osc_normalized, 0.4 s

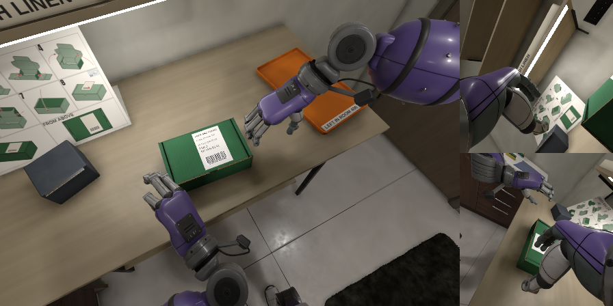R 439 -134 1058, 0 2 -100, 9 100 2, 70, tips 15 4 124, 21 89 125, 4 90 125, -13 90 121. L 414 144 1047, 77 45 -46, -53 6 -84, 50, tips 15 -15 125, 24 -79 125, 7 -79 126, -10 -40 66. Base. Camera 213 61 1500, 44 -17 -88, -39 -92 -1

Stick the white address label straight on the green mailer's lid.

[-0.048, -0.193, 0.030, 0.000, 0.000, 0.000, -0.47, 0.000, 0.000, 0.000, 0.000, 0.000, 0.000, 0.000, 0.000, 0.000, 0.000, 0.000, 0.000, 0.000, 0.000, 0.000, 0.000, 0.000, 0.000, -0.03, 0.000, 0.000, 0.000, 0.000, 0.000, 0.000, 0.000, 0.000, 0.000, 0.000, 0.000, 0.000, 0.000, 0.000, 0.000]
